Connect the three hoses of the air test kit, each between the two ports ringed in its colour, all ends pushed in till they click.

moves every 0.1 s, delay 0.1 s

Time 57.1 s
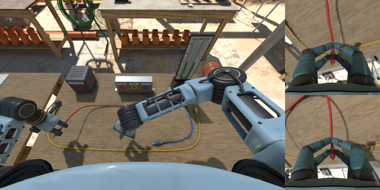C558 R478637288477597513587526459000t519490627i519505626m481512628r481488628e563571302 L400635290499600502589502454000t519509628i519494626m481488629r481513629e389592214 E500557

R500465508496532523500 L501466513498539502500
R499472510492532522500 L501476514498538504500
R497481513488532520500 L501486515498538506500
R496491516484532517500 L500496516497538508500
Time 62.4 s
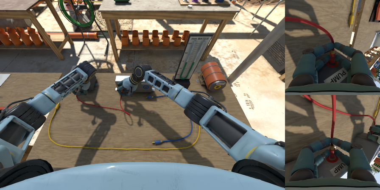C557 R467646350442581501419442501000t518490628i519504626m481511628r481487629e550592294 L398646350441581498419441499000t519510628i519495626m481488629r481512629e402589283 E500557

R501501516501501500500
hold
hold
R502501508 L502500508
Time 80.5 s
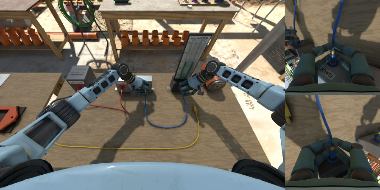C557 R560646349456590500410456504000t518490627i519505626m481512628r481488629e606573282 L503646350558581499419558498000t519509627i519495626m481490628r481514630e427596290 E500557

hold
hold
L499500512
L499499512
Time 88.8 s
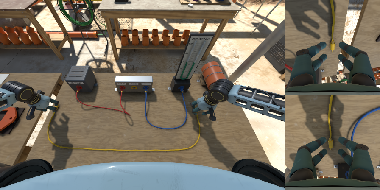C558 R578647317504600506400504503029t518478631i519522631m481523631r481477631e621563259 L367647321485598514401485500029t519523631i519477631m481477631r481522631e371557244 E500557

R506523501494500503500 L494521500487500488500
R504521499 L497521499492500494500
R502517499 L499519498497500498500
R501513499500500500500 L500515498e504507508
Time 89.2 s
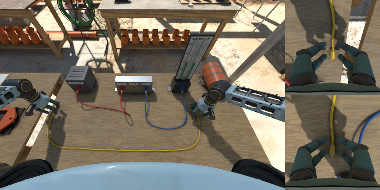C558 R580656317501600498400501503029t518478631i519522631m481523631r481477631e619566262 L365655321500600498400500501029t519523631i519477631m481477631r481522631e375568252 E500557

R500509499 L500510499
R501506499t500506500i500494500m500494500r500507500 L500506499t500494500i500506500m500507500r500494500
Rt500504499i500494498m500494498r500506498 Lt500495500i500505499m500506499r500495499
Rt500515494i500477491m500476491r500524491 L500502499t500486495i500522492m500524491r500477491
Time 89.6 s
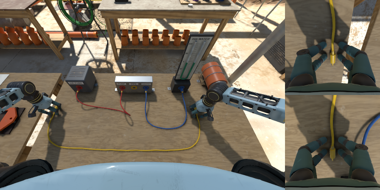C558 R580659317500600498400500503024t518480631i519520631m481521631r481479631e619567263 L365659322500600499400500501024t519520631i519480631m481479631r481520631e376570254 E500557

Rt500526487i500462477m500460477r500540477 Lt500474487i500538477m500540476r500461477
Rt500531481i500457466m500456466r500544466 Lt500468480i500545465m500545464r500455465
Rt500526483i500464470m500458466r500543465 Lt500474484i500536470m500543465r500457465
hold
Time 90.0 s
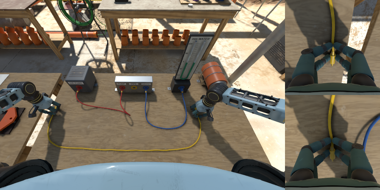C558 R580659317501600498400501503001t518490627i519507627m481512628r481487629e618567263 L365659321500600499400500501000t519509627i519493626m481489629r481513629e376571254 E500557

hold
R500498500r500542466 L500496499i500536470r500456465
R500497499 L500492499
R500494499 L503484499
R500491499 L506476499501500501500r500456464
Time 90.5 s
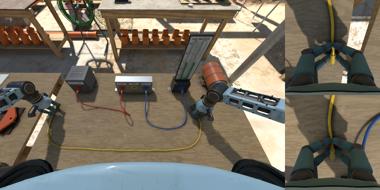C558 R580659317501600498400501503001t519490627i519507627m481512628r481487629e619567263 L365658321500600498400500501000t519509627i519493627m481489629r481514629e376570254 E500557

R500488499 L513467498502500503500
R501487499 L520460497503500504500
R502486500 L528455496505500505500
R505486501500500499500 L534453496506500506500
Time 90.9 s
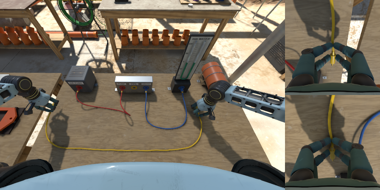C558 R580655317501600498400501503001t519490627i519507627m481512628r481487629e619566262 L370646321496600501400496501000t519509627i519493627m481489629r481514630e373564250 E500557

R508486503500500497500 L538452495506500506500
R511486505500500495500 L539451495506500507500
R514486507500500493500 L539451495506500507500
R516486507500500492500 L539451496507500507500
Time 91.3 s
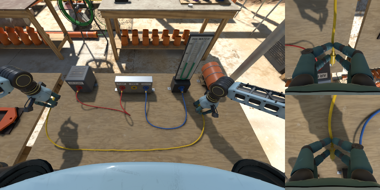C558 R583650319504600498400504503001t518490627i519507626m481512628r481487629e620564262 L382629320487599509401487501000t519509627i519493627m481489629r481514630e371555244 E500557

R517486508500500491500 L539453496507500506500
R518485508500500491500 L540455497506500506500
R518486508500500491500 L542463497505500504500
R518486508500500491500 L545475498503500501500
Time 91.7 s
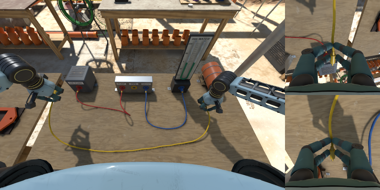C558 R589645322515599498401515503001t518490627i519507626m481512628r481487629e620563263 L396613319479596517402479499000t519509627i519493627m481489629r481514630e371551243 E500557

R518486508501500491500 L548491500501500497500
R518486508501500491500 L551504502498499493500
R518486508500500491500 L553514503497500491500
R517487508500500491500 L555520503496500489500t500475483
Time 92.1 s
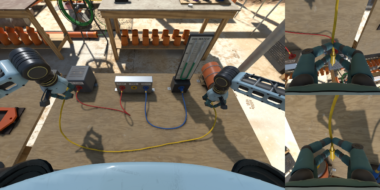C558 R596640325525597499403525503000t518490627i519506626m481512628r481487629e619562263 L413610320482597518402482499000t519509627i519493627m481489629r481514630e372559250 E500557

R516489508500500491500 L555523503496500489500e517530531
R516492507500500492500 L556524503496500488500
R515496507500500492500 L556524503496500488500
R514500506501500493500 L556524503496500488500
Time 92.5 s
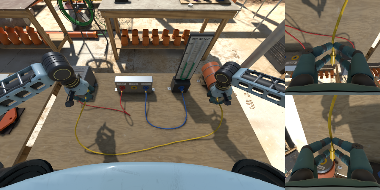C558 R602636328535594498406535503000t518490627i519506626m481512628r481487629e619562265 L433618321495599513400495499000t519509627i519493627m481489629r481514630e378570261 E500557

R512504505501500493500 L555524503496500488500
R512507504500500494500 L555524503496500488500
R511508504500500494500 L555524503496500488500
R511508505500500494500 L555524503496499488500
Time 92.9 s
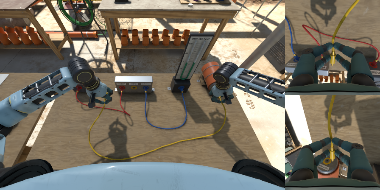C558 R606638330542591499409542503000t518490627i519506626m481512628r481487629e618563267 L453627322509599507400509499000t519509627i519493627m481489629r481514630e387580270 E500557

R511508505501500494500 L555524503496499488500i500536470
R511508505501500494500 L554524503496500488500
R511508505500500495500 L549523506497500489500
R510508505500500495500 L542522510497500490500
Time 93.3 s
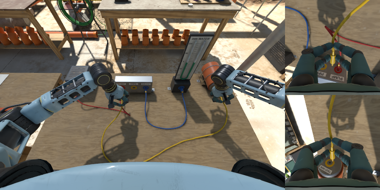C558 R611641332549587499413549503000t518490627i519506626m481512628r481487629e616565269 L473636324523597501403523498000t519509627i519493627m481489629r481514630e398589276 E500557

R510509505500500494500 L530520516498499491500
R511508504501500494500e494502509 L520518521498499493500
R509507504501499495500 L509515524499500495500
R508505504501499495500 L502512524499500496500
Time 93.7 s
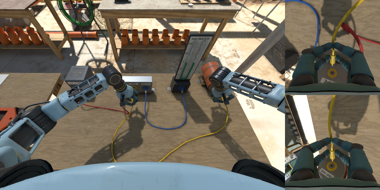C558 R615644334554584499416554503000t518490627i519506626m481512628r481487629e614566271 L484643330532595498405532496000t519509627i519494627m481489629r481514630e408594280 E500557

R506505502500500496500 L499509520
R503503501 L498506514
R501501500 L498503507501500499500
hold
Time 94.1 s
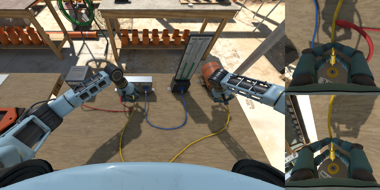C558 R617646335558582499418558503000t518490627i519506626m481512628r481487629e613567273 L485646336534594497406534496000t519509627i519494626m481489629r481514630e413594282 E500557

hold
hold
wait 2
L498500499
R498498499 L497500499
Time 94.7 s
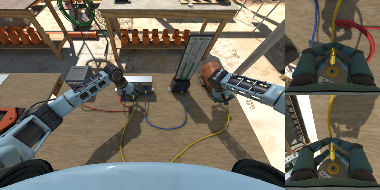C558 R617647335558582499418558503000t518490627i519506626m481512628r481487629e613567273 L485646337535594497406535496000t519509627i519494626m481489629r481514630e413594282 E500557

hold
hold
hold
hold
R498498501 L499498502
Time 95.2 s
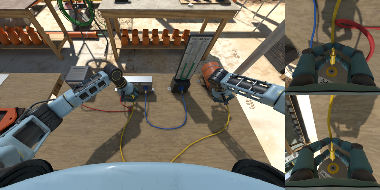C558 R617646336558582499418558503000t518490627i519506626m481512628r481487629e613567273 L484647337535594497406535496000t519509627i519494626m481489629r481514630e412594282 E500557

R497496504 L499497505
R496494507 L499497508
R495494509 L499497509
R496495510 L499498509
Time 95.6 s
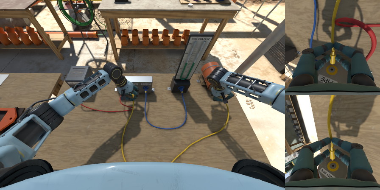C558 R616645337558582499418558503000t518490627i519506626m481512628r481487629e612567274 L484646339535594497406535496000t519509627i519494626m481489629r481514630e413594283 E500557

R498497510 L499499509
R499498509 L499499509
R499499509 L499499508
R499499507 L499499507
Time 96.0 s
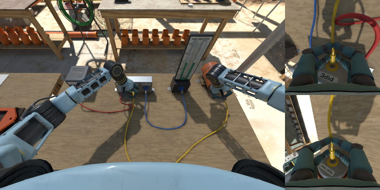C558 R616645341558582499418558503000t518490627i519506626m481512628r481487629e610568276 L484646342535594497406535496000t519509627i519494626m481489629r481514630e415593285 E500557

R499499505 L499499505
hold
hold
R499499501
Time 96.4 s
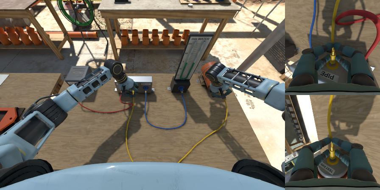C558 R616645343558582499418558503000t518490627i519506626m481512628r481487629e609568278 L484646344535594497406535496000t519509627i519494626m481489629r481514630e416592286 E500557

hold
hold
R499499505 L499500505
R499500509 L499501509
R499500513 L499501513
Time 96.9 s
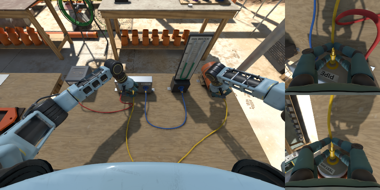C558 R616645344558582499418558503000t518490628i519506626m481512628r481487629e608568279 L484646345535594497406535496000t519509627i519494626m481489629r481514630e417592287 E500557

R499500515 L499501514m500542465
R499500516 L499500516
R499500518 L499500518r500455463
R499500518 L499501518
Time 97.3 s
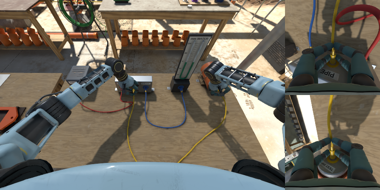C557 R616645348558582498418558503000t518490628i519506626m481512629r481487629e606569284 L484646350535594497406535496000t519509627i519494626m481490629r481514630e420592291 E500557

hold
Rt500527483r500542466
R499500513
hold
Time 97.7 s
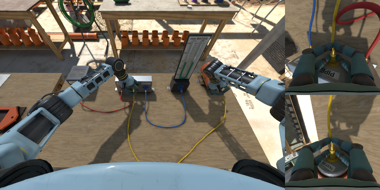C557 R616645350558582498418558503000t518490628i519506626m481512629r481488629e604570286 L484646351535594497406535496000t519509627i519494626m481490629r481514630e421591293 E500557

R499500512 L498500513
R499500509 L498500509
R498500504 L498500504
R498500499 L498500500
R498500496 L498500496
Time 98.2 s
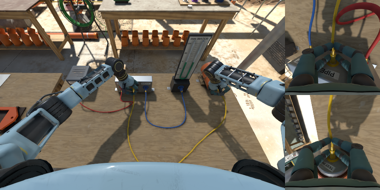C557 R616645348558582499418558503000t518490628i519506626m481512629r481488629e605570284 L484646349535594497406535496000t519509627i519494626m481490629r481514630e420591291 E500557

R499500496 L498500496
Rr500543465 L498500496m500542464
R498499497
hold
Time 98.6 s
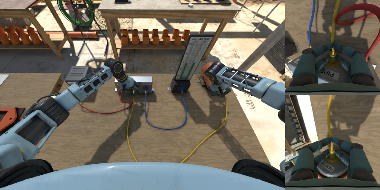C558 R616645345558582499418558503000t518490628i519506626m481512629r481487629e607569279 L484646346535594498406535496000t519509627i519494626m481489629r481514630e418592287 E500557

hold
R499499499i500466471r500542465 L498500498t500475484i500535471m500541465r500456464
R499499500t500519490i500474483m500468479r500534478 L498500500t500482490i500526482m500533477r500464476
R499499500t500502499i500496498m500490495r500512495 Lt500499499i500504498m500510495r500487494
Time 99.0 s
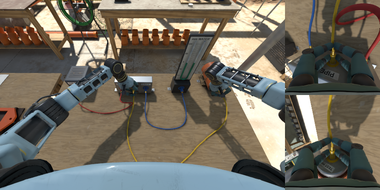C558 R616645345558582499418558504000t518490628i519506626m481512629r481487629e607569279 L484646346535594498406535496000t519509627i519494626m481489629r481514630e417592286 E500557

Rt500489503i500514504m500508502r500493501 Lt500512504i500485505m500491502r500506501
R497497499t500487503i500518505m500511502r500490502 L498498499t500514504i500482505m500488502r500509501
R496494498t500487503i500520505m500512503r500489502 L497494498t500513504i500480505m500487502r500510502
R493489496t500495501i500510502m500508501r500493501 L495488496t500505501i500490502m500492501r500507501
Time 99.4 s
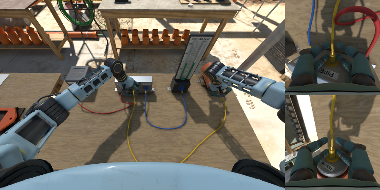C558 R615645345558582499418558503022t518480631i519518630m481519630r481481630e607569279 L484646347535594497406535496021t519520631i519482630m481481631r481519630e418592287 E500557

R491484493i500503500m500503500r500498500 L492482493i500497500m500498500r500502500
R489479488501500501500t500501500i500499500m500499500 L490476487500500502500
R490475482501500502500m500499500r500501500 L487472481500500504500i500502500
R494470473501500503500i500499500 L485469473500500506500i500501500
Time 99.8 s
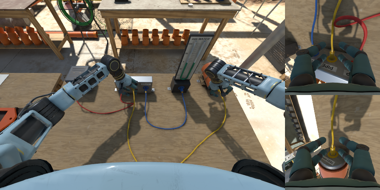C558 R613640344557582500418557503031t518477631i519524631m481523631r481477631e609567278 L482640345534594498406534496030t519523631i519476631m481477631r481523631e414591286 E500557

R498467466502499505500t500494500i500506500m500506500r500494500 L483468466500500508500t500506500i500495500m500495500r500506500
R502465460502499506500t500482500i500518500m500518500r500482500 L482466461500500509500t500518500i500482500m500483500r500518500
R504465457502499506500t500475500i500525500m500525500r500475500 L482466458500500510500t500525500i500475500m500475500r500525500
R504464456502500506500 L481466456500500511500e480486496
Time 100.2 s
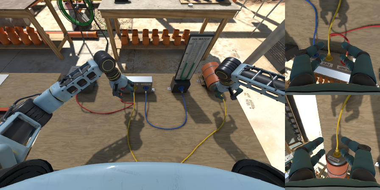C558 R612628331552585503415552504050t518467631i519533632m481532631r481468631e618561267 L475628332525597499403525496049t519534632i519468632m481468631r481532631e406588283 E500557

R504464456502500507500 L481466456500500511500
R504464456502500507500 L480466456500500511500e482480499
R504465456502499507500 L481466457499501511500e481471502
R504468459502499506500 L482469460499501511500e482465505
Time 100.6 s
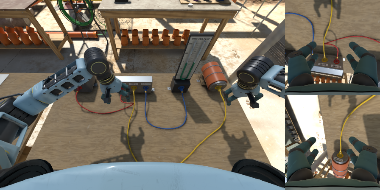C558 R613615317545589506411545505080t518452631i519548631m481548631r481452631e624554249 L469616318512599500401512496080t519548632i519452631m481452631r481548631e399583281 E500557

R504472464502500505500 L484473465499500509500e485464505
R503479473501500504500 L487480473499500507500e489472503
R502485481500500503500 L491486482499500505500e493481502
R500492490 L495493490e497491501
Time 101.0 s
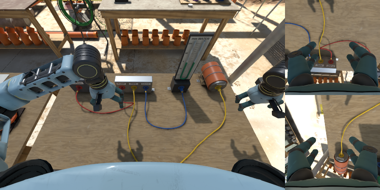C558 R614606305540591509408539505081t518452631i519549631m481548631r481452631e626549233 L463607307502600501400502496080t519549631i519452631m481452631r481548631e393571283 E500557

Le499496501
hold
hold
hold
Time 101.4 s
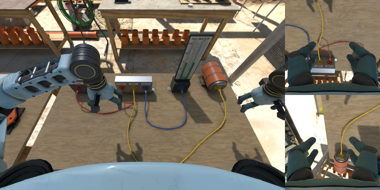C558 R615605304539592509408538505081t518452631i519549631m481548631r481452631e625548230 L463606305500600500400500496080t519549631i519452631m481452631r481548631e392569283 E500557

hold
hold
hold
L500499499
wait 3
